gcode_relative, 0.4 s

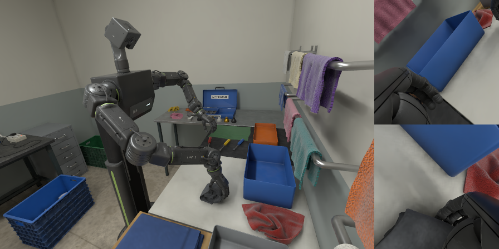R 538 -99 840, -39 -2 -92, 92 3 -39, 49, tips 12 8 104, 17 70 105, 3 70 105, -11 70 102, -23 72 91. L 408 272 971, 16 -6 -99, -93 34 -17, 36, tips 13 -15 105, 18 -64 105, 4 -64 105, -11 -64 102, -23 -65 92. Base. Camera 701 -718 1447, -38 84 -38, 92 38 -9

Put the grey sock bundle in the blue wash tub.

T1 G91 G1 X9.0 Y0.6 Z-0.1 A0.3 B-9.0 C0.0 S47.9
T2 G91 G1 X0.0 Y0.0 Z0.0 A0.0 B0.0 C0.0 S36.1
